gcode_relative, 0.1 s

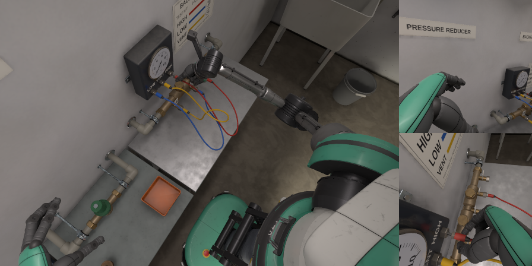R 586 -312 293, 59 41 -70, 0 -86 -51, 5, tips 15 34 124, 15 63 126, 7 45 63, -10 42 56, -22 42 51. L 459 223 488, 21 -73 -65, -91 9 -40, 96, tips 15 12 123, 21 -106 124, 4 -106 125, -13 -107 122, -28 -104 102. Base. Camera 273 119 990, 17 -37 -91, -83 -55 7

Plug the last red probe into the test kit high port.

T1 G91 G1 X-3.0 Y0.1 Z0.2 A0.0 B-0.6 C-0.5 S5.9
T1 M100 (index) 0.0 1.2 -0.9
